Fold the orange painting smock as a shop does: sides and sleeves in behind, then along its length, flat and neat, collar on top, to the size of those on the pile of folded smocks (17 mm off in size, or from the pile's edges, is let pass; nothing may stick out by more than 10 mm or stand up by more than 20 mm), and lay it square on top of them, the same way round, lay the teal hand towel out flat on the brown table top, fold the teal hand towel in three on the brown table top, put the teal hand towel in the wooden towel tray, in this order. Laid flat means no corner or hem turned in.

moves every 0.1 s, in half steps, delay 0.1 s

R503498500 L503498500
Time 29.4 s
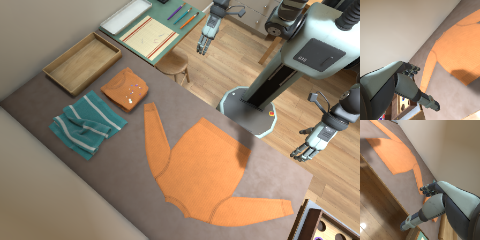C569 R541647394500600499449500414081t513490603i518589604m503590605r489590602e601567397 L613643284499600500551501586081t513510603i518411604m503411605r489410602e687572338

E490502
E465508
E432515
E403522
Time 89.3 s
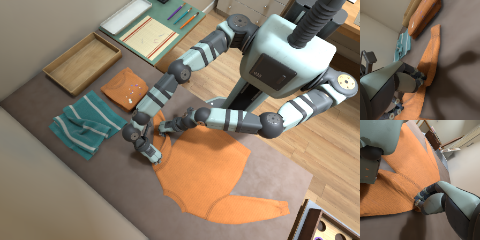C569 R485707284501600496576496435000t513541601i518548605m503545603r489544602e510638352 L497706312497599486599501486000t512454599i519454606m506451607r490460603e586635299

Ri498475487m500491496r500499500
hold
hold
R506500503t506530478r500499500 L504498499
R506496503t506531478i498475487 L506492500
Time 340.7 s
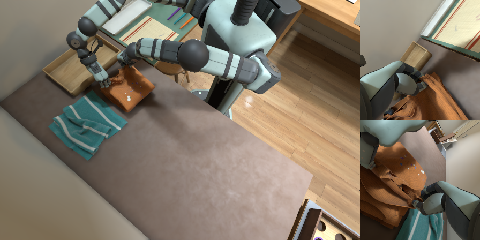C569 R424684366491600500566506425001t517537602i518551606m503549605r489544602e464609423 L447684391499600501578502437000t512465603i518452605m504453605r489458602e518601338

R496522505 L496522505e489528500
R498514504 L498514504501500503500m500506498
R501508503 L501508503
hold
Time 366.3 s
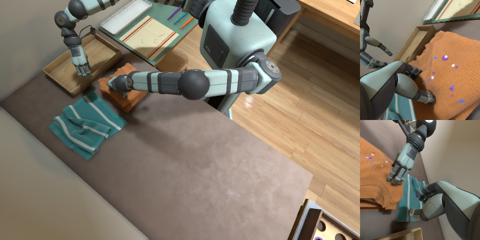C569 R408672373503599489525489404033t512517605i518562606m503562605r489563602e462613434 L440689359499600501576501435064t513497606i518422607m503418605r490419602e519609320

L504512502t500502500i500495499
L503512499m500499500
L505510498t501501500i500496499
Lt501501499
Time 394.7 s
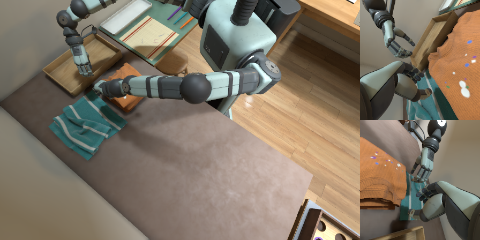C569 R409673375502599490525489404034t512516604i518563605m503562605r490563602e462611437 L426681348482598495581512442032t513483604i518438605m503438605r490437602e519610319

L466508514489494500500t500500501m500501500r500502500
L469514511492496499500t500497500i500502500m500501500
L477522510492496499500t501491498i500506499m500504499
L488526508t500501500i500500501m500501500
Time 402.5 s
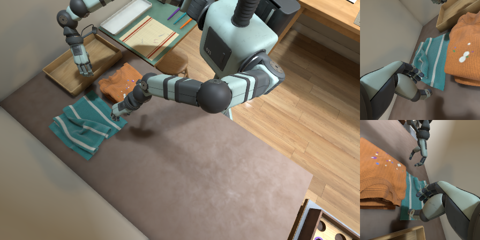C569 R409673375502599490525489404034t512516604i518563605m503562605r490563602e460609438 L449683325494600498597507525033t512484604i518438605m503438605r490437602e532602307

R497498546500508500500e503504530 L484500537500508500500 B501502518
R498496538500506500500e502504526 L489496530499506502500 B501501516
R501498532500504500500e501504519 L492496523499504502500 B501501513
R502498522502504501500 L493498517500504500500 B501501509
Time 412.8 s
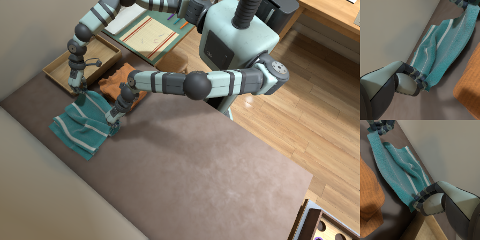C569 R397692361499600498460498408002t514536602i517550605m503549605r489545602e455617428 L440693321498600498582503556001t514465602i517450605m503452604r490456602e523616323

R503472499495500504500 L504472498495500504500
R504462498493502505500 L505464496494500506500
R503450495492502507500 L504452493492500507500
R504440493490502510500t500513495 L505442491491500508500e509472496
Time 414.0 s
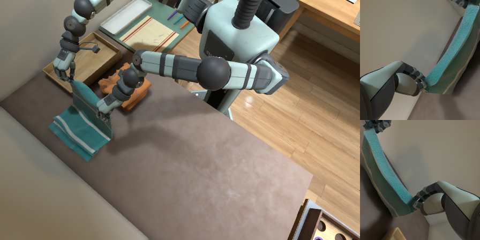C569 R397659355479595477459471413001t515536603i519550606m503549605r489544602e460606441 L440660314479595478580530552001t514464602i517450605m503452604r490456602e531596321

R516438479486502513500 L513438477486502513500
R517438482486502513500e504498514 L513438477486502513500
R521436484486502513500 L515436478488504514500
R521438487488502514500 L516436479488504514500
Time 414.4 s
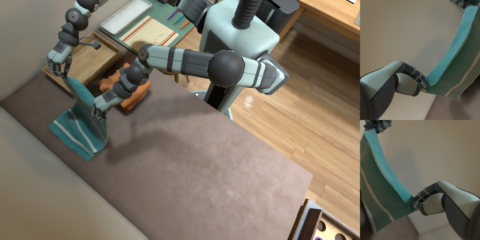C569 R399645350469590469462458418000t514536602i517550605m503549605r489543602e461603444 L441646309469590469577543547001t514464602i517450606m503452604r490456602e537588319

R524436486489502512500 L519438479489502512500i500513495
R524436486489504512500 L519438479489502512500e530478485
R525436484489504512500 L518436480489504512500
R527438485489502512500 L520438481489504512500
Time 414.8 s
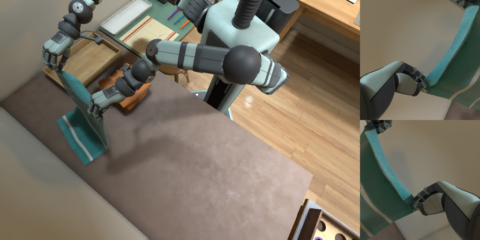C569 R403631347460583461464447423000t514537602i517550605m503549605r489543602e463600447 L444632304460583462573554541000t514464602i518450606m503452604r490456602e544582316

R527440485490502510500 L522440482490504510500t500488495
R526444487491504508500 L522444482492502509500
R525454489493502508500 L520454486493502508500
R519464490496502507500 L518464489494502506500
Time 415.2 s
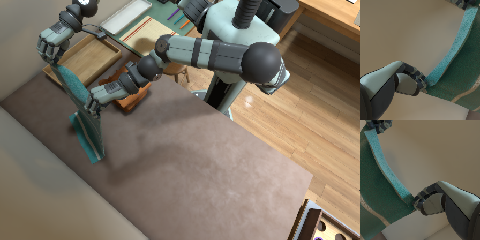C569 R408617343452576456467438429000t514537602i517550605m503549605r489543602e466596448 L448618299452576457569563535000t515464602i518450606m503451604r490456602e553575313

R513472494497502505500 L511474493495502504500
R509482496496502502500 L507482495498502503500
R507490500
R505496499499500502500
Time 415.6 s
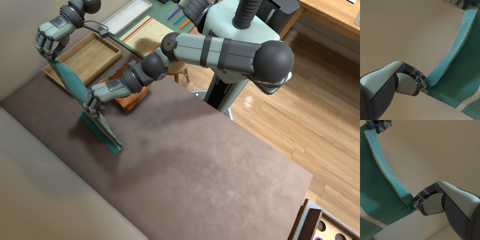C569 R410612342450574455468435431000t514537602i517550605m503549605r489543602e466594448 L450613298449574455568566532000t515464602i518450606m503451605r490456602e556574312

hold
hold
L504498500
R504494500 L504494500
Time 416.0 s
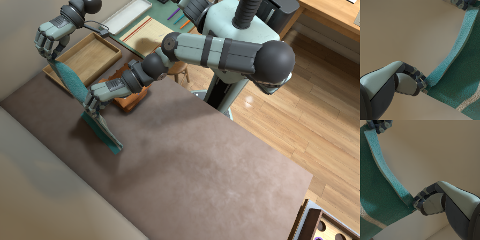C569 R410612342449573454468435431000t514537602i517550605m503549605r489543602e466594447 L450613298449574456568566532000t515464602i518450606m503451605r490456602e556574312

R503482502e497490498 L504482500e498490496
R503466502e497474498 L504468500e496474495
R504454500e498460496 L505456499e497462498
R505446499e500454493 L504448500e499458502
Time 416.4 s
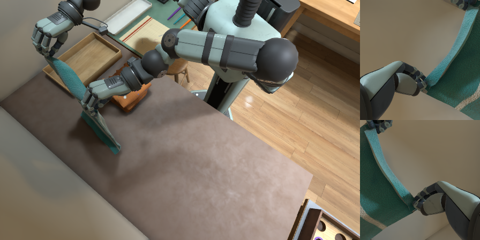C569 R410607342449573454468435431000t514537602i517550605m503549605r489543602e466589448 L450608298449574456568566532000t515464602i518450606m503451605r490456602e557568312

R503448499e500456493 L503448499e499460502
R503456499e499460495 L503456499e497462501
R503460499e498462496 L503462499e496464500
R504460500e498462496 L504462500e496464500
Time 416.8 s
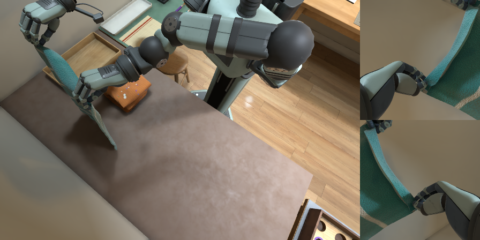C569 R410597342449573454468435431000t514537602i517550605m503549605r489543602e467582447 L450598298449574456568566532000t515464602i518450606m503451605r490456602e557561312

R504460500e499462497 L504460500e497464498
R504460500e498460496 L504458500e497464498
R504458500e498460496 L505458499e496462500
R504460500e498462496 L505462499e496462500
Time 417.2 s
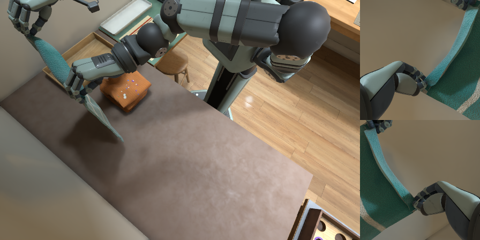C569 R410589342449573454468435431000t514537602i517550605m503549605r489543602e467573447 L450590298449574456568566532000t515464602i518450606m503451605r490456602e557553312

R504472500e495466497 L503472499e492466498
R503486499e495480497 L503486499e490482497
R503496499
hold
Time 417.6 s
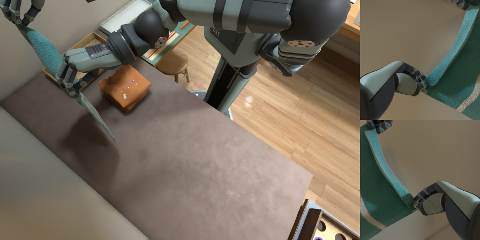C569 R410583342449573455468435431000t514537602i517550605m503549605r489543602e466566448 L450584298449574456568566532000t515464602i518450606m503451605r490456602e556545312

hold
hold
hold
hold
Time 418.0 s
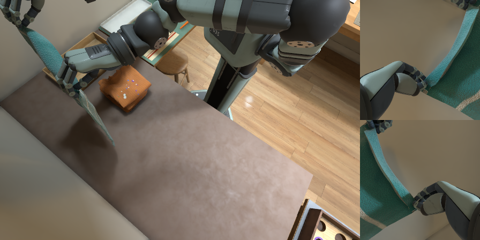C569 R410583342449573455468435431000t514537602i517550605m503549605r489543602e466566448 L450584297449574456568566532000t515464602i518450606m503451605r490456602e556545312

hold
hold
hold
hold
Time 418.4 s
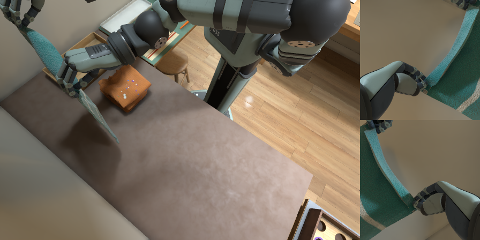C569 R410583342449573454468435431000t514537602i517550605m503549605r489543602e466566448 L450584298449574456568566532000t515464602i518450606m503451605r490456602e556545312

hold
hold
hold
hold
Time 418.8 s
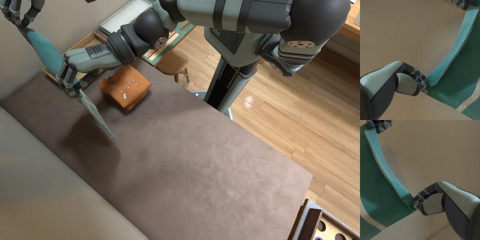C569 R410583342449573454468435431000t514537602i517550605m503549605r489543602e466566448 L450584298449574456568566532000t515464602i518450606m503451605r490456602e556545312

hold
hold
hold
hold
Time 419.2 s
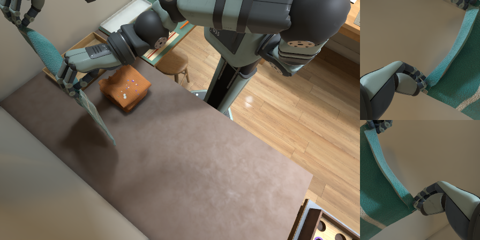C569 R410583342449573454468435431000t514537602i517550605m503549605r489543602e466566448 L450584298449574456568566532000t515464602i518450606m503451605r490456602e556545312

hold
hold
hold
hold
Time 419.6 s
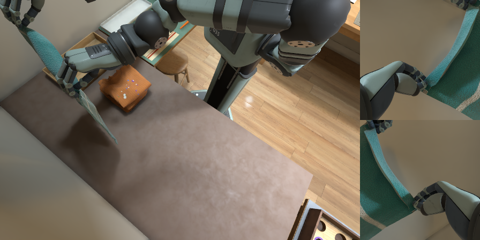C569 R410583342449573454468435431000t514537602i517550605m503549605r489543602e466566448 L450584298449574456568566532000t515464602i518450606m503451605r490456602e556545312

hold
hold
hold
hold
B500500507
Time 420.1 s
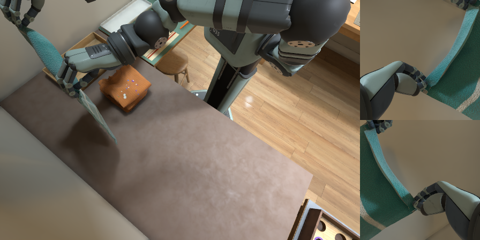C569 R410583342449573454468435431000t514537602i517550605m503549605r489543602e466566448 L450584298449574456568566532000t515464602i518450606m503451605r490456602e556545312

B500500522
B500500540
L507500497 B500500553
Ri500487495 B499499558
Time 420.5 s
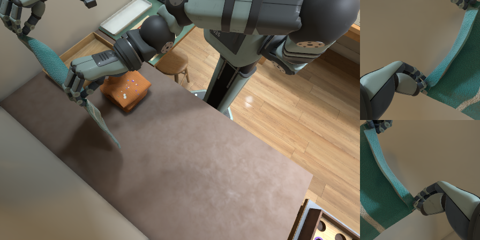C569 R414583332452573451473435429000t514537602i517550605m503549605r489543602e463566441 L456584290452574452566566536000t515464602i518450606m503451605r490456602e562545311

B499499554
B500500544
B500500527
L500498503
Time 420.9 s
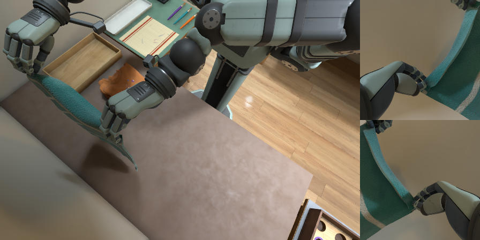C569 R427583307461573444485435425000t514537602i517550606m503549605r489543602e458566423 L476584272460574445559566546000t514464602i518450606m503451605r490456602e576545310

hold
hold
hold
hold
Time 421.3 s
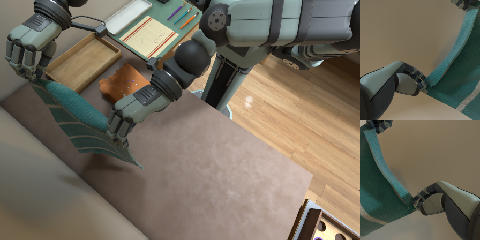C569 R428583305462573444486435425000t515537602i517550606m503549605r489543602e457566421 L477584271461574445558566547000t514464602i518450606m503451605r490456602e577545310

hold
hold
hold
hold
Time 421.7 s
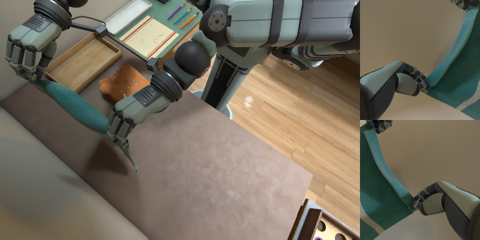C569 R428583305462573444486435425000t515537602i517550606m503549605r489543602e457566421 L477584271461574445558566547000t514464602i518450606m503451605r490456602e577545310

hold
hold
R508498494499500501500 L508498491499500501500
R514498486497500503500 L512500484497502503500
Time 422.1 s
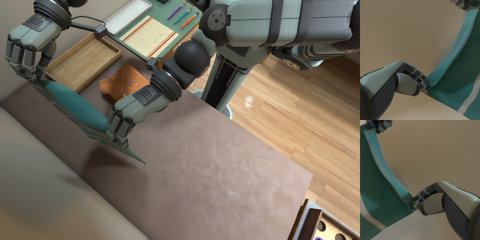C569 R428583305462573444486435425000t515537602i517550606m503549605r489543602e457566420 L477584271461573445558566547000t514464602i518450606m503451605r490456602e578545310

R518500476496502504500 L515500476496502504500
R521502470493504504500 L516500466492502506500
R525502463490502507500 L519502457490504507500
R527504454489502509500 L523504450490504507500
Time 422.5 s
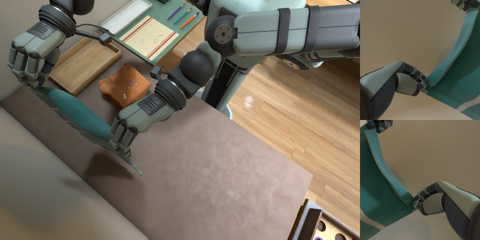C569 R431583299458569441487431428000t515537602i517550606m503549605r489543602e457565415 L480584264458569442556570543000t514463602i518450606m503451605r490456602e582547306

R529508447489504509500 L524508443490504507500
R529512444489504506500 L523510439490504507500
R524516443490502504500 L520512436492502509500
R520520442493502504500 L517516439493502507500
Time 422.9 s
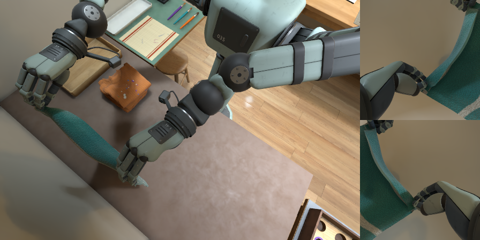C569 R436585289454563438489426434000t514537602i517550606m503549605r489543602e458565406 L483586253453564438554576537000t514463602i518450606m503451605r490456602e586549301

R514524445 L510524443
R510532449499500501500 L506530448
R506544459 L505542457
R505552472e501534459 L505552472
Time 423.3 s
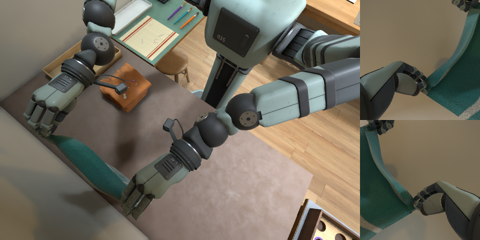C569 R438591276452560437489424436000t514537602i517551606m503549605r489543602e461568393 L485591239451560437552578534000t514463602i518450606m503451605r490456602e587554296

R513554498503500497500e493530485 L513554498503500497500
R519552524507500496500 L522552524507500496500
R526548539508500494500 L528548540508500494500
R529544545510500493500 L531544543510500493500
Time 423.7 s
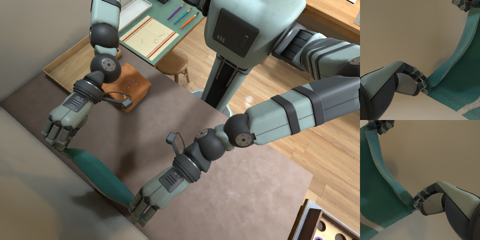C569 R441605275453564439488427433000t514537602i517550606m503549605r489543602e459573391 L488605238453564439554576537000t514463602i518450606m503451605r490456602e588558292

R531542543511500491500 L532540542511500491500
R531540540511500491500 L531538540511500491500e517502494
R529538542511500491500 L532538542511500491500
R532536545511500491500 L535538545511500491500
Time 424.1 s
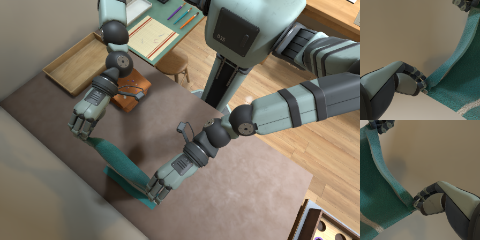C569 R447613283457570443484432428000t515537602i517550606m503549605r489543602e457573395 L494613247456570444558570542000t514463602i518450606m503451605r490456602e591558292

R533536546513500493500 L533536546511500491500
R533538546514500491500e493506513 L533536546513500490500
R532540545513500490500e493510510 L533538543513500490500
R531540540513500490500e496506507 L532540539513500490500m500505498
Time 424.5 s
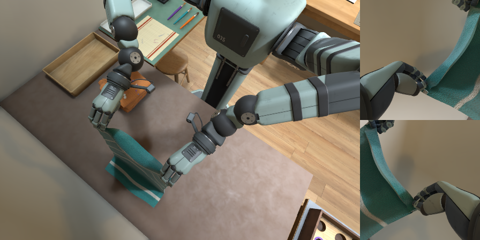C569 R454622292462578450480440423000t515537602i517550606m503548605r489543602e456573399 L502622256461578450563562548000t514464602i518450606m503451605r490456602e594557292

R529542539514500491500e497504503 L532542539513500490500
R531542540514500491500e497504503 L531542540513500490500
R531542543514500491500e499504501 L532542542514500491500
R531542543514500491500e500504497 L532542542514500491500
